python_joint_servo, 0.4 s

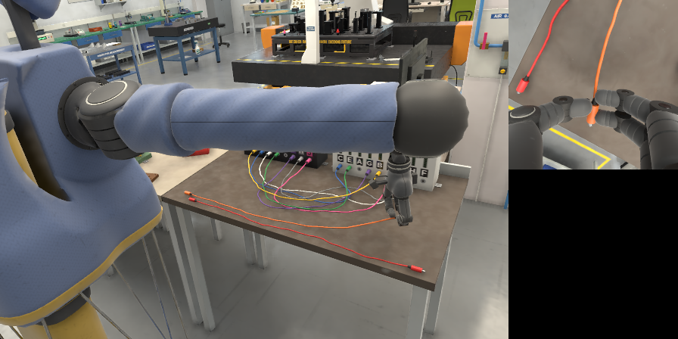R joints 106 78 -123 103 -71 -5 79, 624 -667 76, 5 -6 -100, 82 57 1, 3, tips 0 -13 158, 15 11 158, -15 13 159. Torso joints 788. Base. Camera -346 -898 779, 70 55 -47, 57 -81 -10
arm.servo_j([1.851, 1.359, -2.140, 1.790, -1.245, -0.085, 1.378])
arm.gripper.move(0.003)
arm.move_thumb(0.000, -0.013, 0.158)
arm.move_index(0.015, 0.011, 0.158)
arm.move_middle(-0.015, 0.013, 0.159)
torso.move(0.788)
base.move(0.000, 0.000, 0.000)

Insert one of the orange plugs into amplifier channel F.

arm.servo_j([1.831, 1.257, -2.138, 1.637, -1.155, 0.008, 1.021])
arm.gripper.move(0.000)
arm.move_thumb(0.000, 0.008, 0.142)
arm.move_index(0.015, -0.006, 0.149)
arm.move_middle(-0.015, -0.007, 0.147)
torso.move(0.785)
